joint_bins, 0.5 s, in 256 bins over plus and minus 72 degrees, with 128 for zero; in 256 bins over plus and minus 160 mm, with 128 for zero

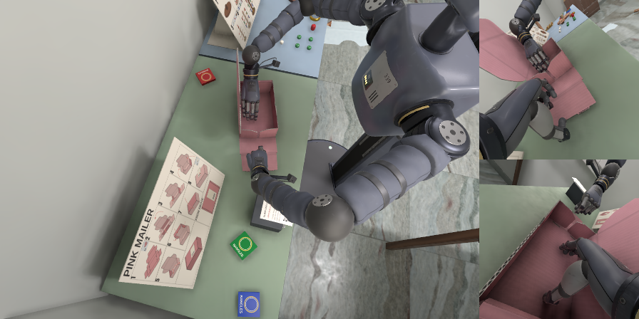R joints 42 53 -66 98 95 -54 -62, 443 -178 16, 2 3 -100, 1 100 4, 96, tips 15 -11 122, 22 106 124, 4 102 126, -13 107 122, -28 104 103. L joints 96 32 -147 97 19 21 49, 438 98 22, 0 -18 -98, 2 98 -18, 30, tips 16 -16 107, 16 -78 107, 6 -44 74, -10 -40 66, -22 -39 59. Torso joints 691. Base. Camera 546 470 973, -3 -38 -92, -100 6 1

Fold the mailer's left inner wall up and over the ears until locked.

128 128 128 128 128 128 128 255 128 128 128 128 128 128 127 142 126 128 128 128 128 128 128 128 128 128 128 128 128 128 81 128 128 128 128 128 128 128 128 128 128 128 128 128 128 128 128 128 128 128
